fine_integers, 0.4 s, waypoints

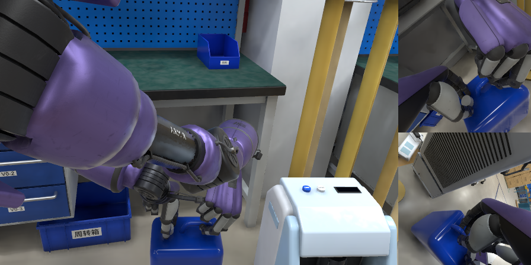R 765 -231 407, -11 48 -87, -73 -63 -26, 13, tips 26 61 217, 41 103 219, 10 99 218, -17 75 98, -39 73 89. L 686 -114 389, 0 -1 -100, -88 -48 1, 36, tips 26 -49 219, 43 -110 221, 12 -112 221, -17 -70 116, -37 -69 104. Camera -82 -648 1249, 78 43 -46, 51 -86 6
76460,-23113,40654,-24839,10452,4113,1337,2581,6145,21657,4065,10257,21895,1019,9946,21847,-1742,7524,9795,-3853,7307,8885,68564,-11438,38897,26890,-16027,21,3587,2590,-4914,21910,4268,-11044,22084,1164,-11198,22093,-1749,-7026,11563,-3728,-6854,10381

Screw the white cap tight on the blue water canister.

76376,-23140,40438,-24942,10285,4008,0,2742,9352,20457,3758,8282,21123,984,9044,21519,-1812,7528,9810,-3757,7267,8915,68575,-11364,38894,26133,-17474,21,1903,3027,-8717,20585,3921,-9291,21366,990,-9515,21262,-1749,-7026,11063,-3629,-6954,9881
